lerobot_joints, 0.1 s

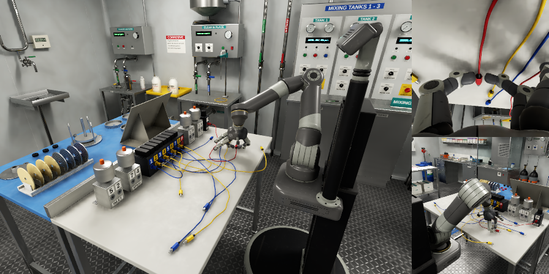R joints 90 41 100 134 -91 83 3, 446 -136 13, 15 -31 -94, 94 33 4, 17, tips 0 -22 157, 30 122 158, 0 18 159, -30 123 158. Torso joints 599. Base. Camera 48 1048 668, 41 -81 -42, -90 -45 -2
{"j1.pos": 90.1, "j2.pos": 40.9, "j3.pos": 100.0, "j4.pos": 133.8, "j5.pos": -90.7, "j6.pos": 82.6, "j7.pos": 3.1, "grip.pos": 11, "thumb_x.pos": 0.0, "thumb_y.pos": -21.6, "thumb_z.pos": 157.2, "index_x.pos": 30.3, "index_y.pos": 122.4, "index_z.pos": 158.1, "middle_x.pos": 0.0, "middle_y.pos": 18.4, "middle_z.pos": 159.1, "ring_x.pos": -30.3, "ring_y.pos": 123.1, "ring_z.pos": 158.0, "t1.pos": 598.9, "forward.pos": 0.0, "left.pos": 0.0, "turn_left.pos": 0.0}

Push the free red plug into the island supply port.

{"j1.pos": 89.5, "j2.pos": 41.2, "j3.pos": 98.6, "j4.pos": 134.3, "j5.pos": -91.6, "j6.pos": 81.6, "j7.pos": 4.3, "grip.pos": 10, "thumb_x.pos": 0.0, "thumb_y.pos": -20.6, "thumb_z.pos": 156.2, "index_x.pos": 30.3, "index_y.pos": 122.4, "index_z.pos": 159.1, "middle_x.pos": 0.0, "middle_y.pos": 15.4, "middle_z.pos": 158.1, "ring_x.pos": -30.3, "ring_y.pos": 120.1, "ring_z.pos": 161.0, "t1.pos": 598.9, "forward.pos": 0.0, "left.pos": 0.0, "turn_left.pos": 0.0}
